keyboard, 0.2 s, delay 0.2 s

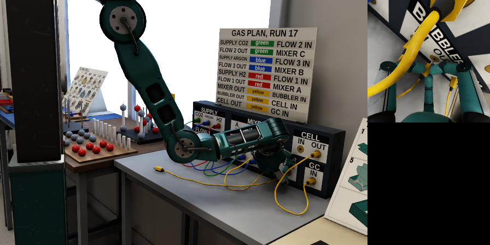R 344 415 1093, 58 71 40, 74 -24 -63, 12, tips 0 -17 136, 9 5 134, -14 8 136. Base. Camera 456, 1 22 98, 100 -3 0

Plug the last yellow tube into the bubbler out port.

> d2 r3 w2 i3 q1 l4 x12 index -1 -1 -1
